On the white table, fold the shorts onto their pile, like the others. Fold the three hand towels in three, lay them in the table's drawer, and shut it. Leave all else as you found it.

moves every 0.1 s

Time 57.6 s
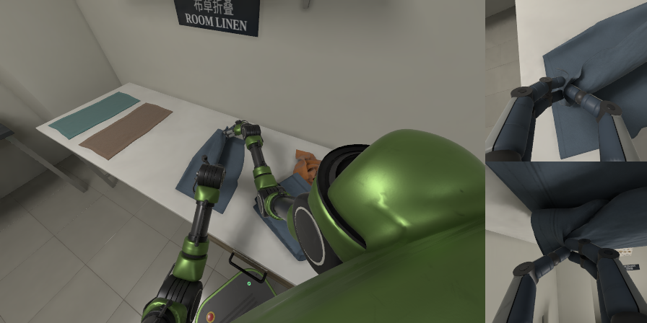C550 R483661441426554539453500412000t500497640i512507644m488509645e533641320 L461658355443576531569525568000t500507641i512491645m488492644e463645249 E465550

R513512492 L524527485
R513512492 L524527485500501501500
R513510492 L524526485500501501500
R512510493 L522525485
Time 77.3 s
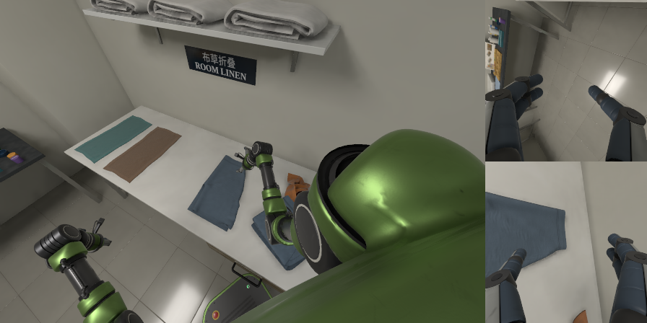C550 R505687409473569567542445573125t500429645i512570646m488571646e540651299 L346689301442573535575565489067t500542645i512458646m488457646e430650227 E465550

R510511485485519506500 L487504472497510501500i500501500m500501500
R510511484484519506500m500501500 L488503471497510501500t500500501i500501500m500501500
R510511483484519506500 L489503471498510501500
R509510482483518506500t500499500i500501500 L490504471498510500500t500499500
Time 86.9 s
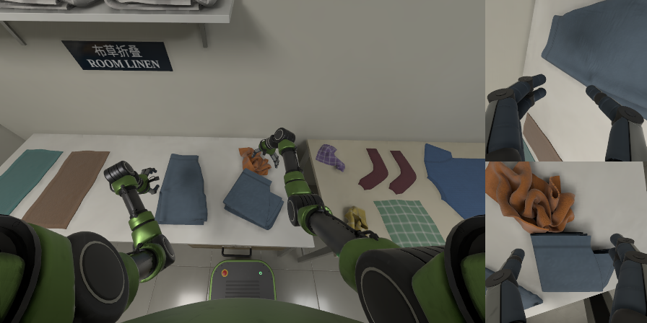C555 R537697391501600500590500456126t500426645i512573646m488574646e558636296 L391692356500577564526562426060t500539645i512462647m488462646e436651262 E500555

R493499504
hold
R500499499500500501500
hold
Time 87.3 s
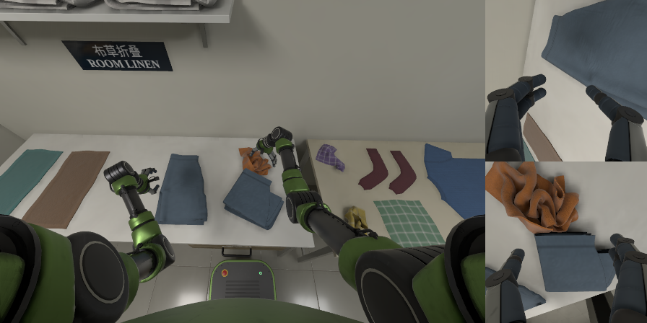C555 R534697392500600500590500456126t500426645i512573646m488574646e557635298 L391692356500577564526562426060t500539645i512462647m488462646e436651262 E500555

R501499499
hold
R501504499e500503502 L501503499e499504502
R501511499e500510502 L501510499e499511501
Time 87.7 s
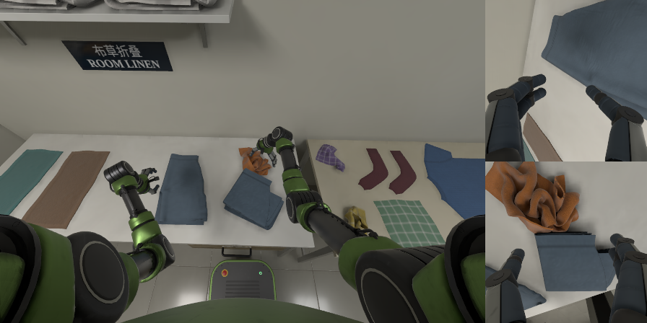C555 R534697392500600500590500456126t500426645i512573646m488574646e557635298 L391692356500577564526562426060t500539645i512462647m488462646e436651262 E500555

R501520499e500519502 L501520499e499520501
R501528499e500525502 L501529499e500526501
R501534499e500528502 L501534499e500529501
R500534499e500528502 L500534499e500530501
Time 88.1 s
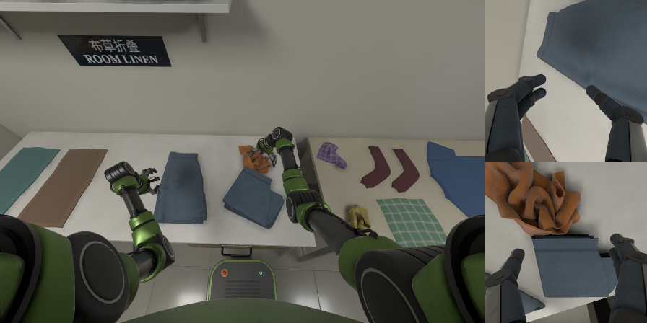C555 R535698392500600500590500456126t500426645i512573646m488574646e557635298 L391693356500577564526562426060t500539645i512462647m488462646e436651262 E500555

R500531499e500528502 L500531499e500529501
R500528499e500528502 L500528499e499529501
R501528499e500528502 L501528499e499529501
R501528498e500528501 L501528499e499529501
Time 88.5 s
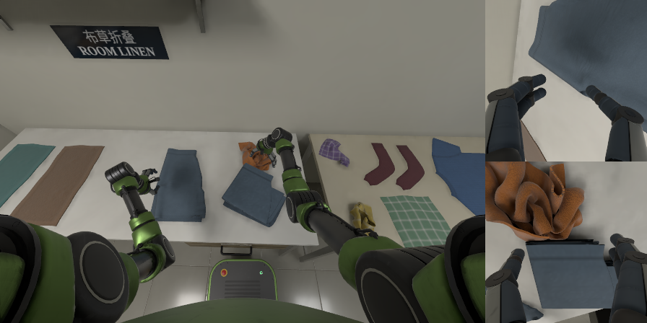C555 R534698392500600500590500456126t500426645i512573646m488574646e557635298 L391694356500577564526562426060t500539645i512462647m488462646e436651262 E500555

R501525499e500528501 L501525499e499528502
R501518499e500525501 L501518499e499525502
hold
hold
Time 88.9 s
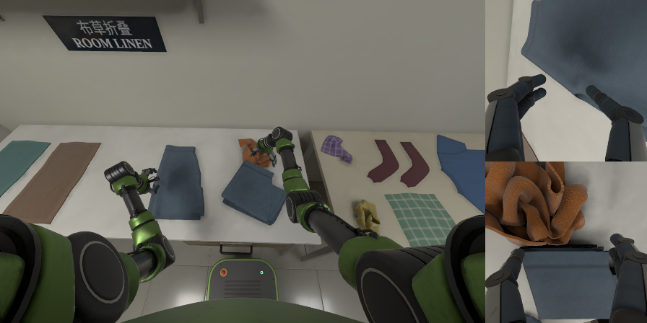C555 R534697392500600500590500456126t500426645i512573646m488574646e557635298 L391693356500577564526562426060t500539645i512462647m488462646e436651262 E500555

hold
hold
Rt500500501m500499501
R500501499
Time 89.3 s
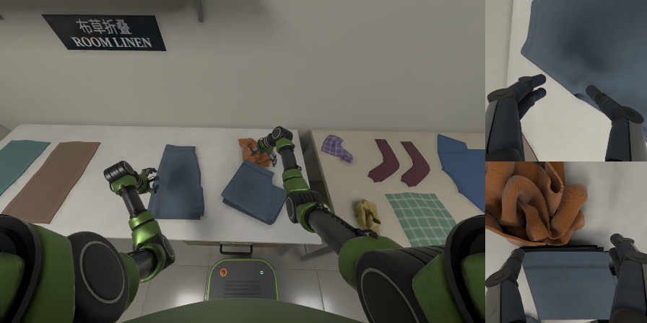C555 R535697392500600500590500456126t500425645i512573646m488574646e557635298 L391692356500577564526562426060t500539645i512462647m488462646e436651263 E500555

R499502499t500502501i500499501
R498504499t500506502i500495502m500495502
R498505499t500502500i500498500m500498500
R498506500t500507502i500494502m500494502
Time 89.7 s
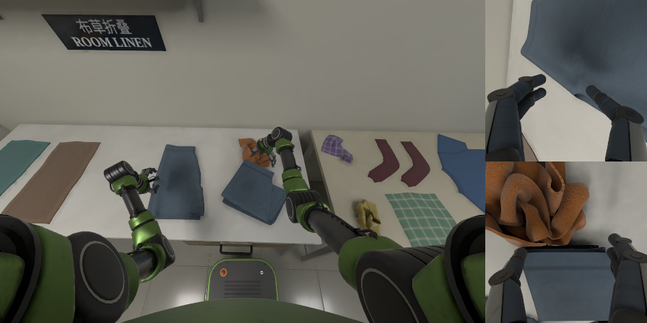C555 R534698392500600500590500456124t500429647i512570647m488571648e557635298 L391692356500577564526562426060t500539645i512462647m488462646e436651263 E500555

R498506500t500500499i500499499m500500499
R497507500t500506501i500495501m500496501
R497507499t500497499i500502499m500503499
R498507499t500501499i500499499m500498499
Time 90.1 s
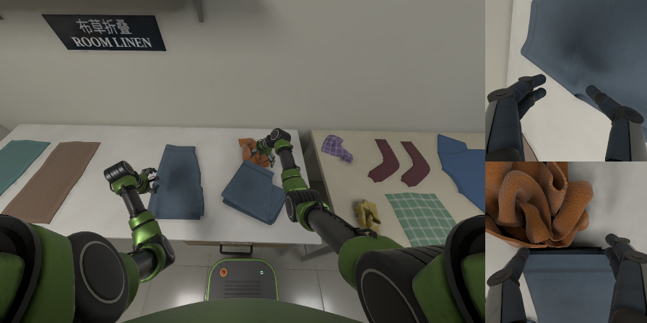C555 R533700393500600500590500456118t500433647i512567648m488568648e556635299 L391692356500577564526562426060t500539645i512462647m488462646e436651263 E500555

R499507499m500499499
R499507499t500502499i500498499m500498499
R499507499t500503501i500497501m500498501
R500507499t500512502i500490502m500491502
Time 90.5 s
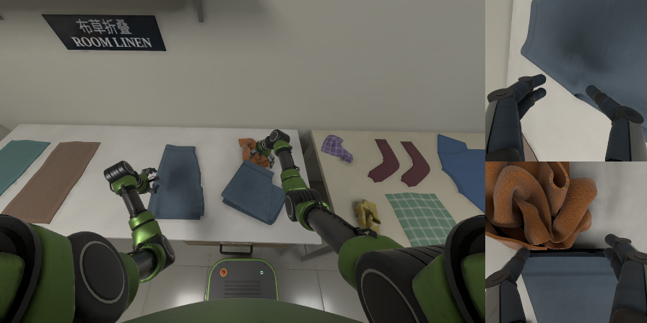C555 R532703393500600500590500456115t500434646i512565647m488567647e556634299 L391692356500577564526562426060t500539645i512462647m488462646e436651263 E500555

R500507499t500502500i500498500m500499500
R501507499t500507501i500495501m500495501
R501508498t500493498i500505498m500503498
R501508499i500505499
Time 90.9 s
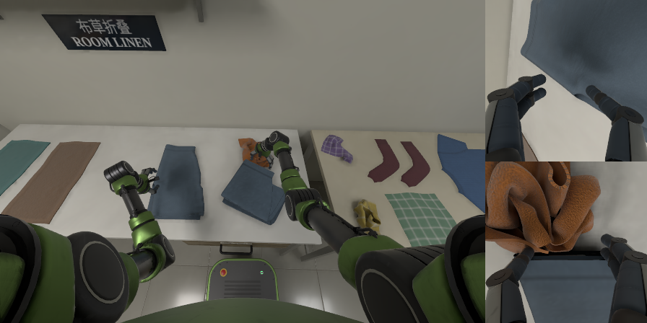C555 R532705393500600500590500456105t500440647i512561648m488562648e556634300 L391692356500577564526562426060t500539645i512462647m488462646e436651263 E500555

R501508499
R501507499
R501507499m500501500
R500507499
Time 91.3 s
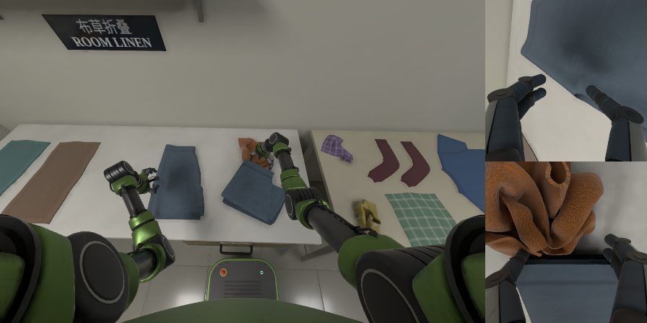C555 R532708393500600500590500456115t500433645i512565647m488565647e556634300 L391692356500577564526562426060t500539645i512462647m488462646e436651263 E500555

R500507499
R500507499
R501507499
R501507499
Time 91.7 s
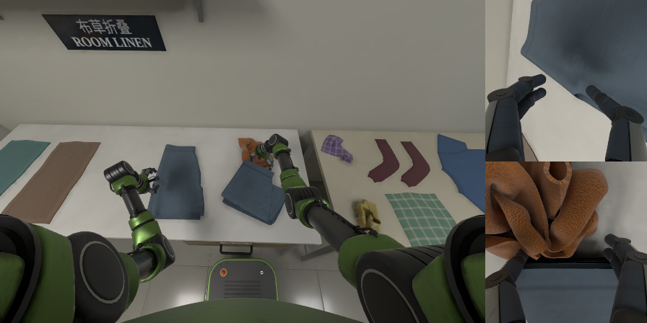C555 R532710393500600500590500456115t500433645i512565647m488565647e556633301 L391692356500577564526562426060t500539645i512462647m488462646e436651263 E500555

R501507499
hold
hold
Rt500501500
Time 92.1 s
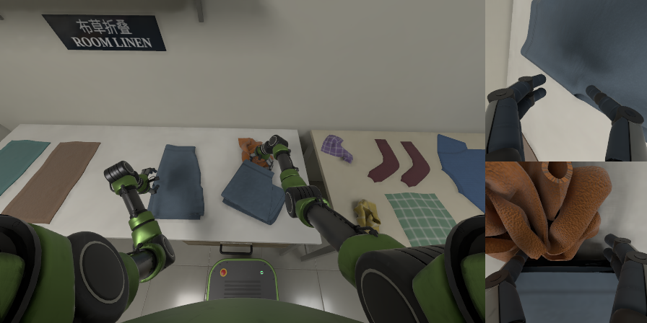C555 R532711393499600500590501456116t500433645i512565647m488565647e556633302 L391692356500577564526562426060t500539645i512462647m488462646e436651263 E500555

hold
hold
R500502497500499499500t500501501
R498502495
R496503492499498498500
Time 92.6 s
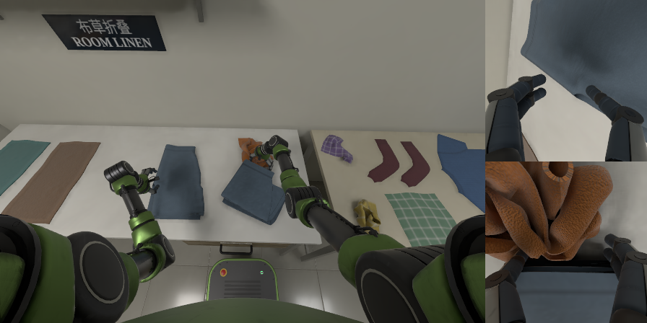C555 R532712393499600501590501457116t500433645i512565647m488565647e556633301 L391692356500577564526562426060t500539645i512462647m488462646e436651263 E500555

R493503489499497498500
R491503487499495498500
R489503485499494498500
R488503484498492498500t500502501 L500499499
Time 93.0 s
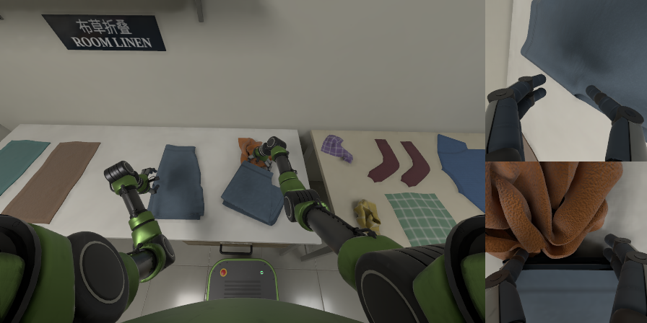C555 R529712390500600501592501460116t500432645i512565647m488565647e555635299 L391692356500577564526562426060t500539645i512462647m488462646e436651263 E500555

R487503483498491498500
R487503483499490499500t500503501
R487504483499490499500
R487504483499490499500t500504501
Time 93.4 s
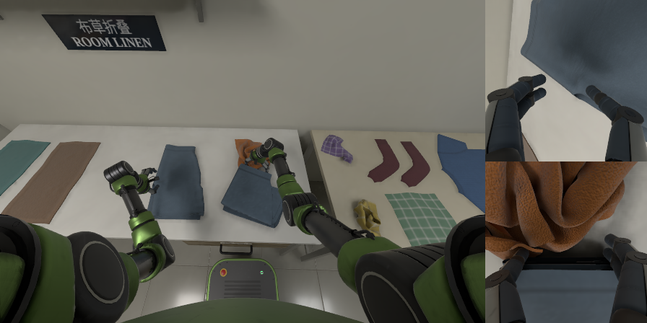C555 R525712386500600501595501469116t500432645i512565647m488565647e554636297 L391692356500577564526562426060t500539645i512462647m488462646e436651263 E500555

R488504483498490498500
R489503483498490498500
R489503482499490498500
R489504482499489498500
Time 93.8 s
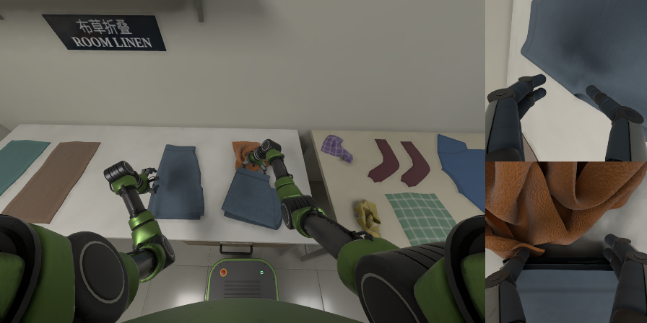C555 R522712382500600501598500478115t500433646i512565647m488565647e553638294 L391692356500577564526562426060t500539645i512462647m488462646e436651263 E500555

R489504481499489499500
R490504481499489499500
R491504481499490499500
R491503481499490498500
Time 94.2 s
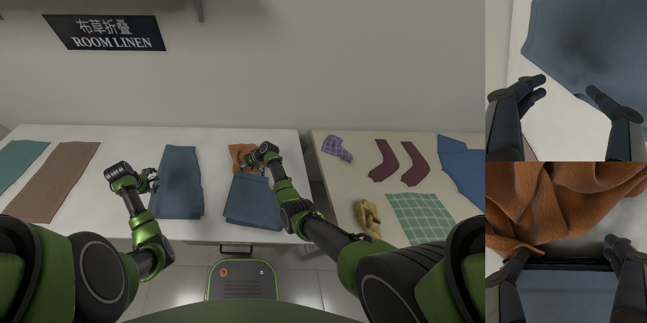C555 R518712378499600501599501488115t500433646i512565647m488565647e552639292 L391692356500577564526562426060t500539645i512462647m488462646e436651263 E500555

R491503480499490498500
R491503480499489498500
R492504480499489498500
R493504481499490498500
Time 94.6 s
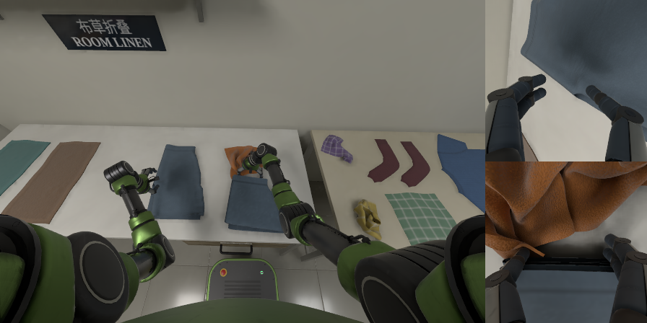C555 R515712373500600501600500498115t500433646i512565647m488565647e551641289 L391692356500577564526562426060t500539645i512462647m488462646e436651263 E500555

R494504482499491498500
R496504485499493498500
R497504487499494498500
Rt500503500
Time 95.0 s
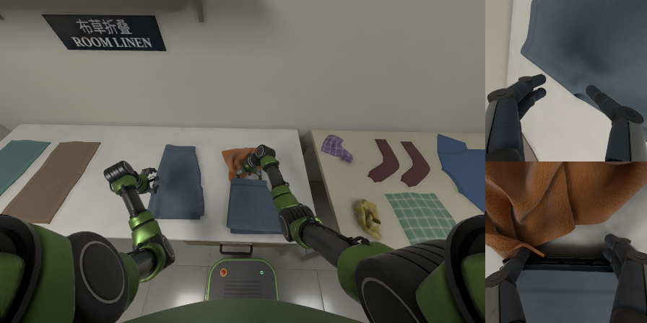C555 R514712370500600500600500504115t500433646i512565647m488565647e551642287 L391692356500577564526562426060t500539645i512462647m488462646e436651263 E500555

hold
hold
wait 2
R502498497
R502492498t500503502
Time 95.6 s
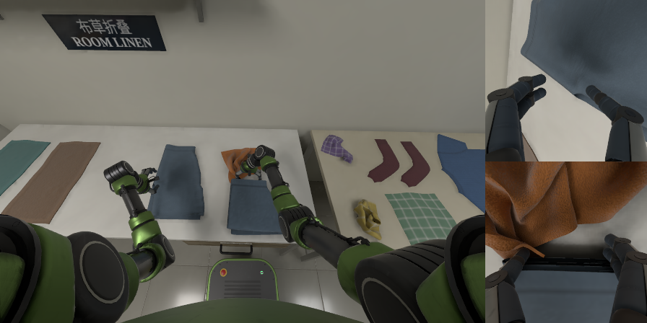C555 R514712369500600500600500505115t500434645i512565647m488565647e551642286 L391692356500577564526562426060t500539645i512462647m488462646e436651263 E500555

R501483500
R501474503t500504501i500497500m500497500
R502469504t500507501i500496501m500496501
R503467505t500514501i500490502m500489502
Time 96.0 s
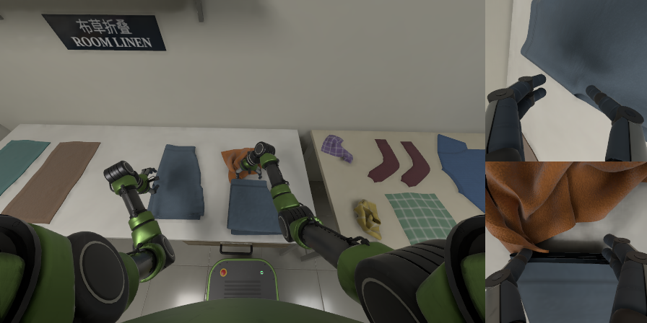C555 R514705370501600500600499506108t500438646i512563647m488563647e551642287 L391692356500577564526562426060t500539645i512462647m488462646e436651263 E500555

R506468505t500525501i500481502m500481502
R508469506t500499499i500498499m500498499
R510469505i500502498m500503498
R512470505t500491498i500503498m500504498
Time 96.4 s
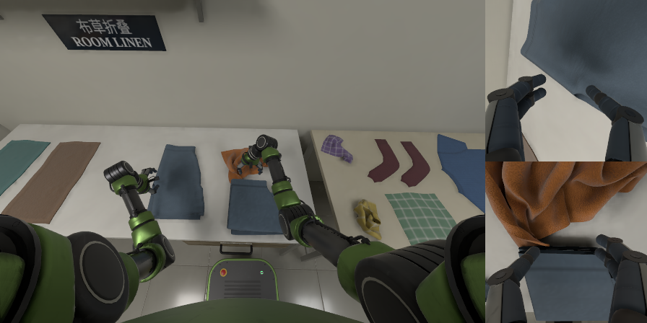C555 R516696371501600500600499506092t500446647i512555648m488555648e551642288 L391692356500577564526562426060t500539645i512462647m488462646e436651263 E500555

R513471504
R514473503t500502500i500498500m500497500
R516475502t500503500i500497500m500497500
R517476502500502500500t500512500i500490500m500490500
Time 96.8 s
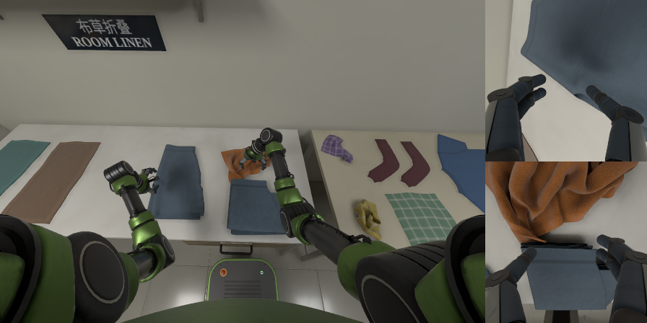C555 R520687373501600500600499506091t500446646i512554647m488553647e552641289 L391692356500577564526562426060t500539645i512462647m488462646e436651263 E500555

R519477501500503500500t500504500i500496500m500496500
R522477500500504500500t500505500i500496500m500495500
R526477500500505500500t500515499i500488500m500487500
R529478500499505500500t500503500i500497500m500497500
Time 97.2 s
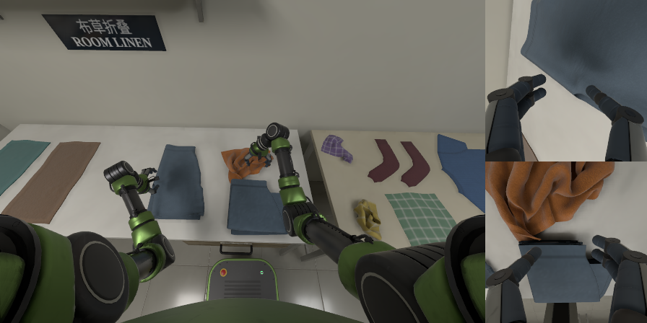C555 R526680373501600500600499503072t500456646i512545647m488545647e555641290 L391692356500577564526562426060t500539645i512462647m488462646e436651263 E500555

R532480500499506500500t500513498i500489499m500489499
R534481500500505500500t500498500i500499500m500499500
R537482499500506500500m500501500
R538484499500505500500t500497500i500501500m500501500
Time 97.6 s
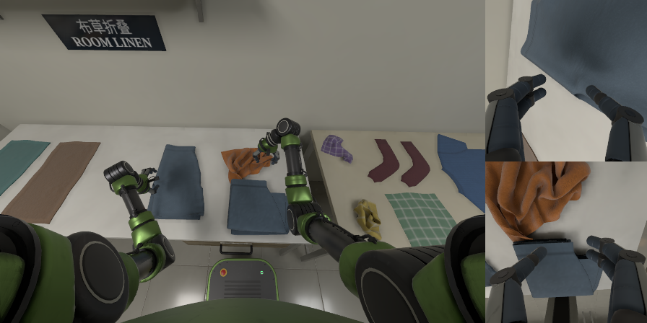C555 R536674374501600499600499497062t500460645i512540647m488539647e558641290 L391692356500577564526562426060t500539645i512462647m488462646e436651263 E500555

R538486499500505500500i500499500
R536489499500504499500i500499500
R530492499500504499500t500504500i500497500m500497500
R523495498t500501500i500499500m500499500
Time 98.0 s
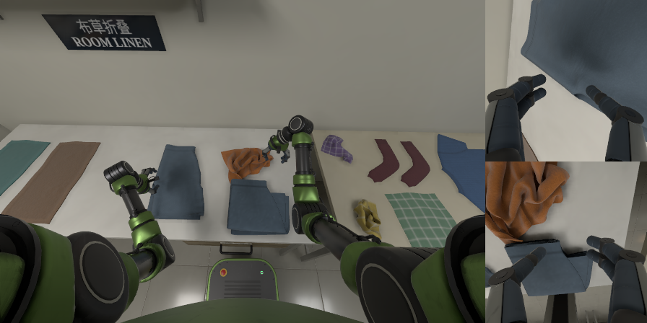C555 R547670374501600499600499492061t500461645i512539647m488539646e562641290 L391692356500577564526562426060t500539645i512462647m488462646e436651263 E500555

R515497499500502500500m500499500
hold
R503499499
hold
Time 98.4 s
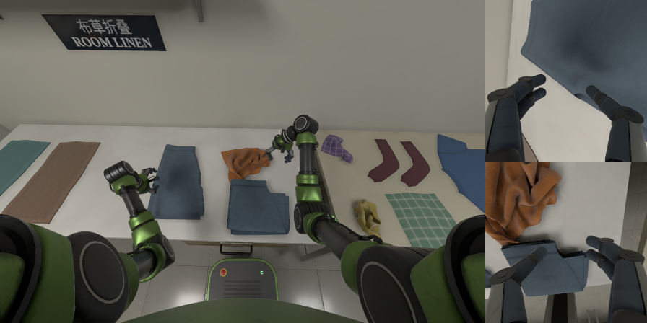C555 R550670374501600499599499490060t500461645i512538647m488538646e563641290 L391692356500577564526562426060t500539645i512462647m488462646e436651263 E500555

hold
L506497502500498498500t500499500i500501500m500501500
L511494506501496497500m500501500
L520490512501493494500t500494500i500504500m500504500
L528487517501491491500t500497500m500503500
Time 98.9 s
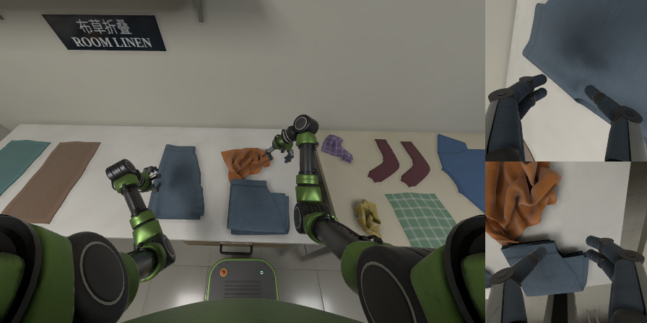C555 R550670374501600499599499490060t500461645i512538647m488538646e563641290 L394691358499576564532561428055t500536645i512464647m488464646e436651263 E500555

L536484522502488488500t500494499i500505499m500505499
L541483525502486486500t500486497i500511498m500511498
L545484527502485485500t500497500i500502500m500502500
L546485528502484484500t500493500i500507500m500506500
